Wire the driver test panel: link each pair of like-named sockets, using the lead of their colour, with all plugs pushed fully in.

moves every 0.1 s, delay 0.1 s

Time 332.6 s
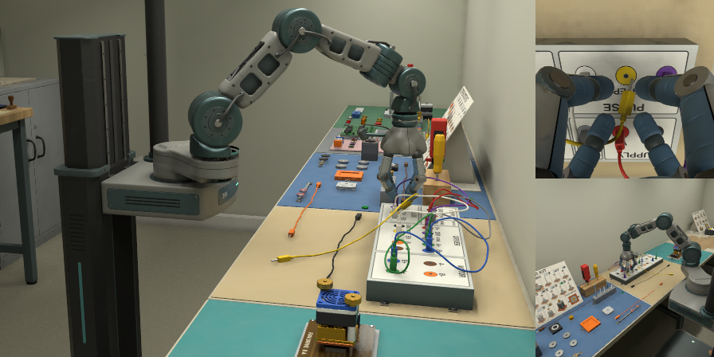C514 R582605647500600499584500554034t500473658i527500657m500526658r473500657e517511635

Rt500501500r501500500
R500500501499501500500t500501500i499500500m500499500r501500500
R501499502495507501500r501500500
R503500503490512502500
R505501504488515503500
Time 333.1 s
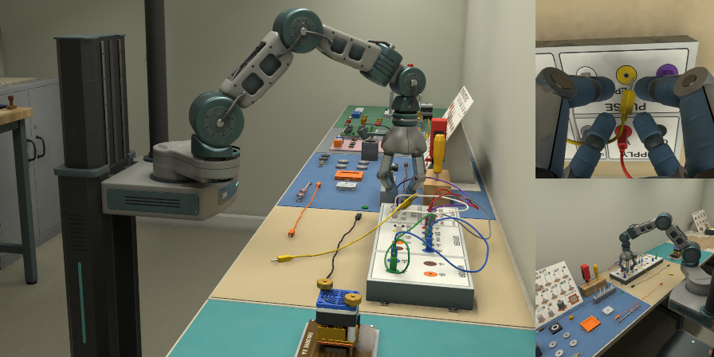C514 R582605648498600492589505546032t500474658i526500657m500525658r474500657e519511639

R505501504488515503500
R505500503487515503500
R505501503487515503500
R506501503487515502500
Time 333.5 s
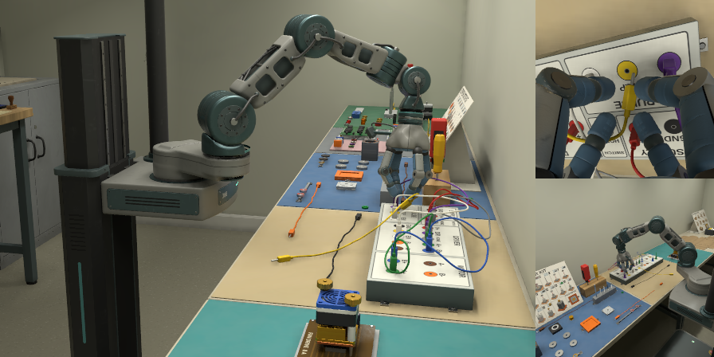C514 R584605649490597476596516523032t500474658i526500657m500525658r474500657e527515651

R506501502487515502500
R505502503487515502500
R505503503488514503500
R504502502490511502500
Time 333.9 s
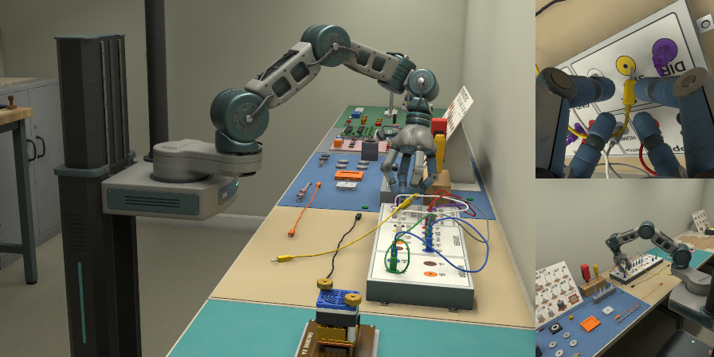C514 R586605649480591464598521499032t500474658i525500657m500525658r474500657e538522665

R503502501492508501500
R501501500494506501500
R503501500495505501500
R503501501495505501500
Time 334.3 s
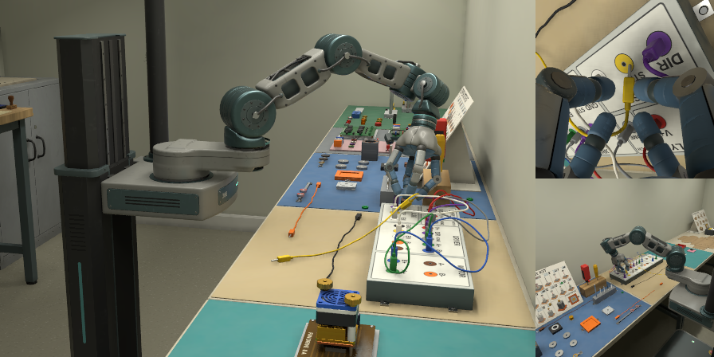C514 R588605649475588459597522487032t500474658i525500657m500525658r474500657e546527676

R498506502495504501500e508512530
R493512503e496495522
R491513502i501500501
R493511500
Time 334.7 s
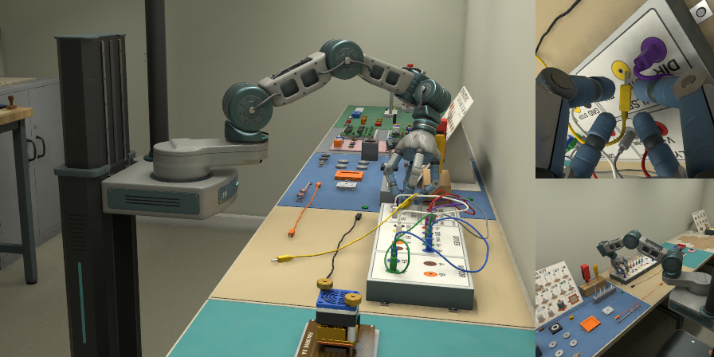C514 R586609650472585456596522483032t500474658i525500657m500525658r474500657e546528685

R496507500
hold
Ri502500500
Rt500503500i498500500m500497500r502500500
